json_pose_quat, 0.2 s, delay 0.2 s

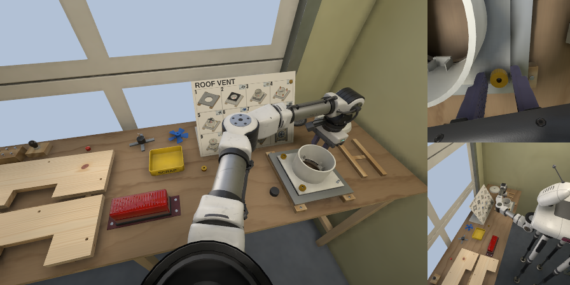R 686 -452 61, 0 1 -100, 96 30 0, 31. Base. Camera 250 -7 607, 68 -6 -73, -9 -100 0
{"arm": {"position": [0.686, -0.452, 0.061], "rotation": [0.001, -0.594, -0.805, -0.003], "gripper": 0.031}, "base": [0.000, 0.000, 0.000]}

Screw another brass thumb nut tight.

{"arm": {"position": [0.685, -0.452, 0.061], "rotation": [-0.004, -0.148, -0.989, 0.000]}}
